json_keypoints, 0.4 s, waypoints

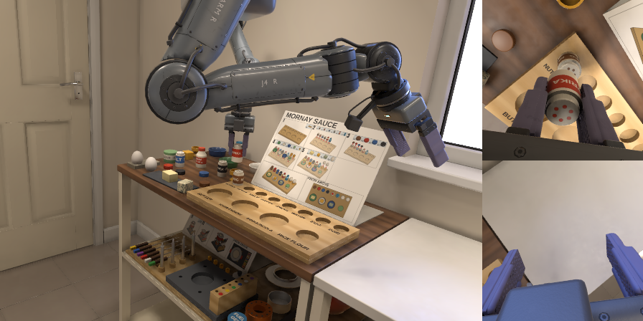R 372 -262 294, 61 -4 -79, 5 -100 9, 94. L 124 285 139, 0 -1 -100, 96 -30 0, 35. Base. Camera -137 -888 453, 22 94 -27, 98 -20 9
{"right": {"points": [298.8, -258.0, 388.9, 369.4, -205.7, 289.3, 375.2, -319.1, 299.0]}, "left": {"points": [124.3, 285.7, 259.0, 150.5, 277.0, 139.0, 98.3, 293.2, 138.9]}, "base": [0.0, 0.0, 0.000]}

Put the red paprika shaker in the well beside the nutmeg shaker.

{"right": {"points": [299.1, -258.1, 389.2, 369.6, -205.7, 289.5, 375.4, -319.1, 299.2]}, "left": {"points": [160.8, 239.7, 222.0, 183.6, 235.0, 102.1, 138.7, 243.4, 102.0]}, "base": [0.0, -0.1, 0.000]}
